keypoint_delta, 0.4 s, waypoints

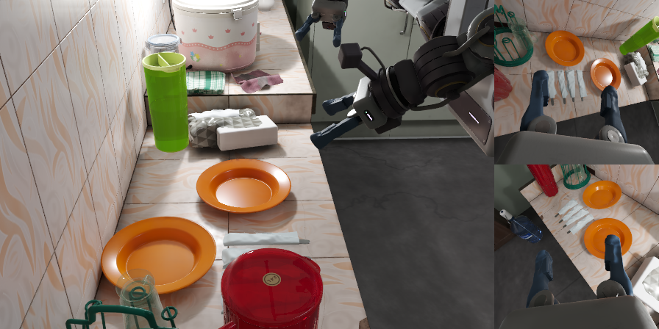R 157 353 1093, -38 55 -75, -90 -1 44, 72. L 114 337 650, -73 60 33, 31 -14 94, 72. Base. Camera 1414, 0 53 85, 100 0 0

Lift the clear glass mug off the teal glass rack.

R499500500 L499500500 B571434500
